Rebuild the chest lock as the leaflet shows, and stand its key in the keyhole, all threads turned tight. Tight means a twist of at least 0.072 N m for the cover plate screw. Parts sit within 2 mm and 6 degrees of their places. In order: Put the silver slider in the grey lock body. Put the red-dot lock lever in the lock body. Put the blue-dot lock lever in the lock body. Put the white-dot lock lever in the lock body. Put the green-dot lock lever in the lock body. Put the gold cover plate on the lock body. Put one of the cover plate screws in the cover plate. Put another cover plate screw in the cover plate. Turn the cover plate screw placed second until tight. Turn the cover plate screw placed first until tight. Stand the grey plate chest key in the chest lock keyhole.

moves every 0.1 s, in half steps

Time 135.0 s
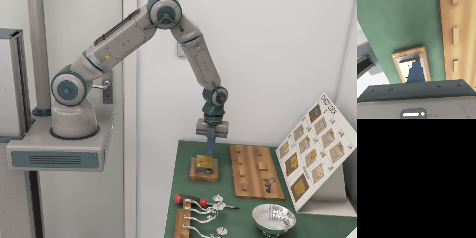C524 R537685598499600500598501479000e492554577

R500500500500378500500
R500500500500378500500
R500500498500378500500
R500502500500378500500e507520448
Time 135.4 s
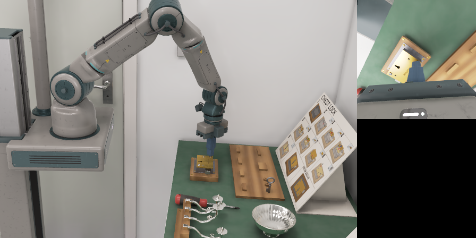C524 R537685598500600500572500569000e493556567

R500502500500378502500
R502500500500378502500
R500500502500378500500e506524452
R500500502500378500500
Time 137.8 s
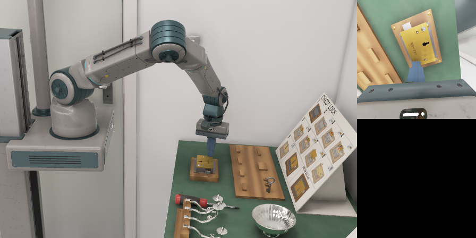C524 R537686598500600500409500542000e496570545

R497512497500624502500e500474541
R496512499500624502500e499474543
R496512499500626502500e501478543
R496512499500626502500e501480545
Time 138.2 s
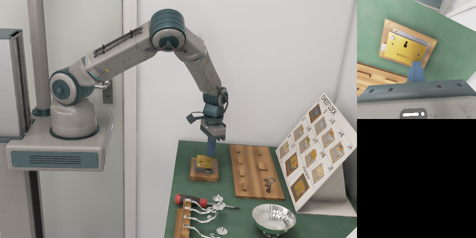C524 R537686598500600500473500596000e495564554

R496512499500624502500e498480547
R496512499500624502500e498482549
R496512499500626502500e498484549
R496512499500626502500e499484551
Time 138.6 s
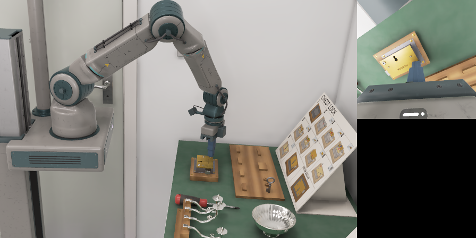C524 R537686598500600500546500589000e494559563

R496512501500624500500e499486551
R496512501500624500500e497488551
R496512501500626502500e497492551
R496512501500626502500e497494553
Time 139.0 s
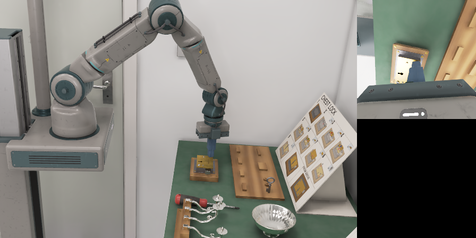C524 R537686598500600500599500512000e493556573

R496512501500622502500e497496551
R498512502500602500500e499498543
R498512502500576500500e502500531
R498512500500544500500
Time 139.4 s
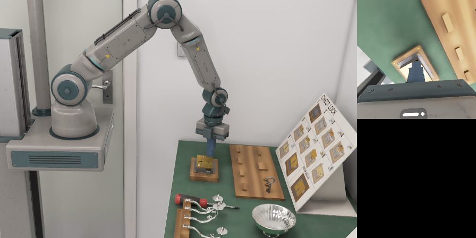C524 R537686598500600500583500444000e492554581

hold
hold
hold
R498504502
R498498502500498502500
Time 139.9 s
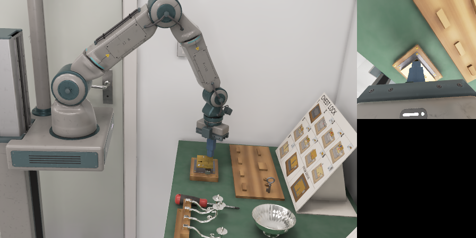C524 R537686598500600500579500438000e492554581

R498496502500474502500
R500494500500446500500
R500496498500414500500
R500500500500392500500e506508454
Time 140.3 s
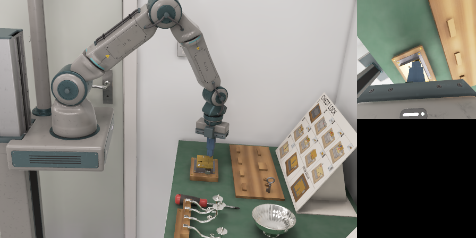C524 R537685598499600500595500469000e492554578

R500500500500380500500
R500500500502378500500
R500500500502378502500
R500500500500378500500e509520449
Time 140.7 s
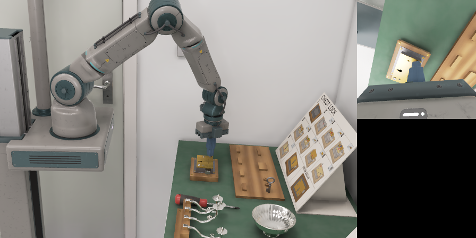C524 R536685598499600500586501552000e493556568

R500500500500378500500
R500500500500378500500
R500502500500378500500
R502502500500378500500e506528450
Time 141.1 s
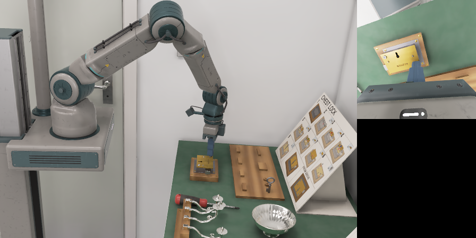C524 R537685598500600499527501596000e494560559

R500500500500378500500
R500500500500380500500
R500500500500378500500e505530458
R500500500500378500500
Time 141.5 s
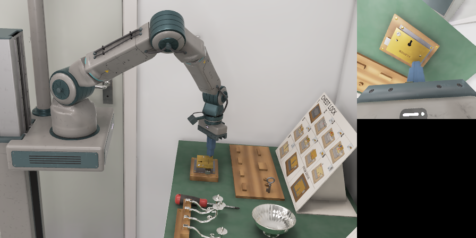C524 R537685598500600500444500583000e495566549

R500500498500378500500e504534460
R500500500500378500500
R500500502500378500500e505534466
R500500500500378500500
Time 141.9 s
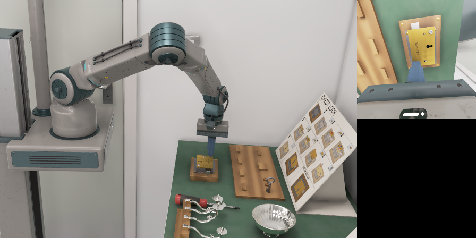C524 R537685598500600500400500500000e496572541

R500502500500378500500e502532470
R500502500500384500500
R500504500500418500500
R500506500500458500500
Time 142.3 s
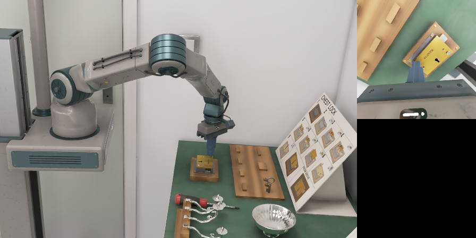C524 R537685598499600500424500434000e496578537

R500510500500494500500e503510497
R500512500500520500500e504506501
R498510500500562500500e504494511
R498510500500600500500e502482521
